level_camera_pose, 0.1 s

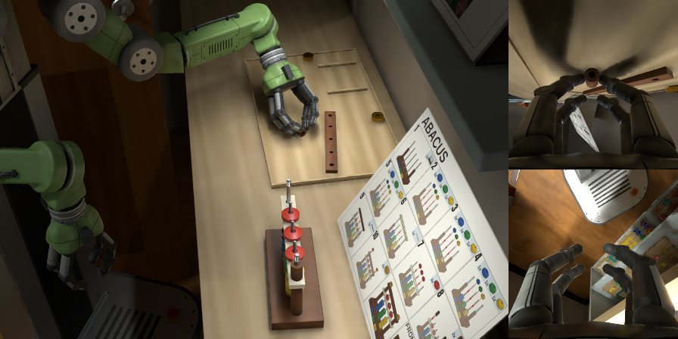R -339 940 800, 0 100 0, 69 0 72, 30, tips 18 -23 146, 18 23 147, -18 23 147, -18 -23 147. L 74 947 1219, 37 68 -63, 86 0 51, 18, tips 18 15 147, 18 -19 147, -18 -18 146, -18 14 147. Base. Camera 982, -2 66 75, 100 4 0
R415735450500600500569500572030t500500500i500500500m500500500r500500500 L518737555537568437586500551018t500500500i500500500m500500500r500500500 B500500500

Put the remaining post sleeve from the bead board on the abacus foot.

R416735450500600500569500572030t500499500i500501500m500501500r500499500 L519737555537568437586500551002t501498500i500504499m500504500r500494499
